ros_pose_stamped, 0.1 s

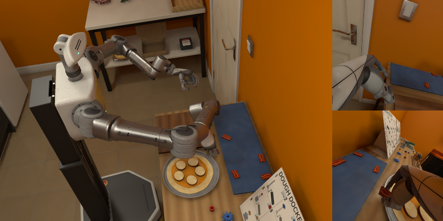R 599 -268 59, 18 -3 -98, -13 -99 0, 11, tips 15 30 134, 16 68 136, 7 47 79, -11 44 70. L 612 148 133, 16 -75 -64, -98 -21 0, 17, tips 16 -27 123, 18 -74 124, 7 -47 80, -11 -43 71. Base. Camera 295 -1196 1330, 8 71 -70, 97 -22 -12
right_pose: {position: {x: 0.5991, y: -0.2685, z: 0.0588}, orientation: {x: 0.994, y: -0.067, z: 0.091, w: 0.008}}
right_gripper: {position: 0.0115}
right_thumb: {thumb_x: 0.0151, thumb_y: 0.0297, thumb_z: 0.1341}
right_index: {index_x: 0.0163, index_y: 0.0681, index_z: 0.1356}
right_middle: {middle_x: 0.0070, middle_y: 0.0467, middle_z: 0.0787}
right_ring: {ring_x: -0.0109, ring_y: 0.0435, ring_z: 0.0701}
left_pose: {position: {x: 0.6120, y: 0.1476, z: 0.1335}, orientation: {x: 0.705, y: -0.570, z: 0.327, w: 0.267}}
left_gripper: {position: 0.0172}
left_thumb: {thumb_x: 0.0158, thumb_y: -0.0272, thumb_z: 0.1227}
left_index: {index_x: 0.0177, index_y: -0.0738, index_z: 0.1238}
left_middle: {middle_x: 0.0070, middle_y: -0.0473, middle_z: 0.0799}
left_ring: {ring_x: -0.0108, ring_y: -0.0433, ring_z: 0.0712}
base: {forward: 0.0000, left: 0.0000, turn_left: 0.000}

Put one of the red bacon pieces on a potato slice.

right_pose: {position: {x: 0.5498, y: -0.2815, z: 0.0606}, orientation: {x: 0.994, y: -0.066, z: 0.082, w: 0.007}}
right_gripper: {position: 0.0083}
right_thumb: {thumb_x: 0.0150, thumb_y: 0.0316, thumb_z: 0.1340}
right_index: {index_x: 0.0163, index_y: 0.0657, index_z: 0.1350}
right_middle: {middle_x: 0.0069, middle_y: 0.0468, middle_z: 0.0789}
right_ring: {ring_x: -0.0109, ring_y: 0.0435, ring_z: 0.0698}
left_pose: {position: {x: 0.6120, y: 0.1474, z: 0.1338}, orientation: {x: 0.705, y: -0.570, z: 0.327, w: 0.266}}
left_gripper: {position: 0.0170}
left_thumb: {thumb_x: 0.0156, thumb_y: -0.0272, thumb_z: 0.1226}
left_index: {index_x: 0.0169, index_y: -0.0738, index_z: 0.1238}
left_middle: {middle_x: 0.0062, middle_y: -0.0473, middle_z: 0.0796}
left_ring: {ring_x: -0.0109, ring_y: -0.0432, ring_z: 0.0713}
base: {forward: 0.0001, left: -0.0001, turn_left: 0.000}
